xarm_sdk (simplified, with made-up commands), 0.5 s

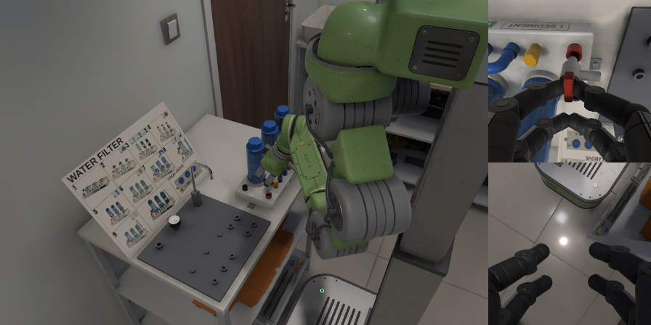R 187 -426 -4, -15 21 -97, 83 56 0, 38, tips 18 -27 147, 18 27 146, -18 27 147, -18 -27 147. L 349 -14 114, 42 -7 -90, 3 100 -6, 4, tips 18 9 146, 18 -12 147, -18 -6 145, -18 5 145. Base. Camera -51 715 912, 41 -63 -66, -86 -50 -5
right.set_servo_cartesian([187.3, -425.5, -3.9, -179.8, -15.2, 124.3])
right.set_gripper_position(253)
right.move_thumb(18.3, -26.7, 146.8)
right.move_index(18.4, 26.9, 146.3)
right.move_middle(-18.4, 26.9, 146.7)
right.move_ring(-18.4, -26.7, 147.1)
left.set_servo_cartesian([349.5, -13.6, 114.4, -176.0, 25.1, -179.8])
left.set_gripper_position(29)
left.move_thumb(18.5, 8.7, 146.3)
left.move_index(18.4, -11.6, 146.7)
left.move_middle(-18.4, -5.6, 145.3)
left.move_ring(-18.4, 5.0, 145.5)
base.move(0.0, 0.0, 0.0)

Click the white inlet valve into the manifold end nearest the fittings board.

right.set_servo_cartesian([187.4, -425.6, -3.9, -179.7, -15.2, 124.3])
right.set_gripper_position(256)
right.move_index(18.4, 27.1, 146.7)
right.move_middle(-18.4, 26.8, 146.8)
right.move_ring(-18.4, -26.6, 147.2)
left.set_servo_cartesian([347.2, -11.1, 106.5, -174.6, 23.7, -178.2])
left.set_gripper_position(0)
left.move_thumb(18.5, -5.2, 139.4)
left.move_index(18.4, 9.7, 136.9)
left.move_middle(-18.4, 11.5, 136.2)
left.move_ring(-18.4, -12.1, 136.3)
base.move(-0.1, -0.1, 0.0)
